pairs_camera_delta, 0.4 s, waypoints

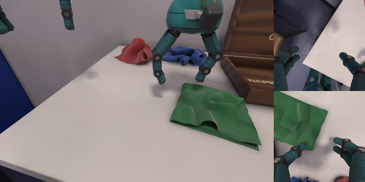R 96 -35 286, 0 82 57, -100 -2 3, 66, tips 0 -42 146, 12 41 147, -12 41 147. L -196 -134 258, -1 83 56, 97 -14 22, 96, tips 0 57 146, 12 -56 146, -12 -56 147. Base. Head 14 34. Camera 195, 0 -82 -57

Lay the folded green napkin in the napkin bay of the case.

R: position x=+23 y=-6 z=+21 rotation rx=+0.0 ry=-19.2 rz=-12.5 grip=+1 thumb thumb_x=+0 thumb_y=-1 thumb_z=+0 index index_x=+0 index_y=+1 index_z=+0 middle middle_x=+0 middle_y=+1 middle_z=+0 | L: position x=+0 y=+0 z=+0 grip=+1 thumb thumb_x=+0 thumb_y=-1 thumb_z=+0 index index_x=+0 index_y=+0 index_z=+0 middle middle_x=+0 middle_y=+0 middle_z=+0 | base forward=+0 left=+0 turn_left=+0.0 | head pan=+0.0 tilt=-0.1
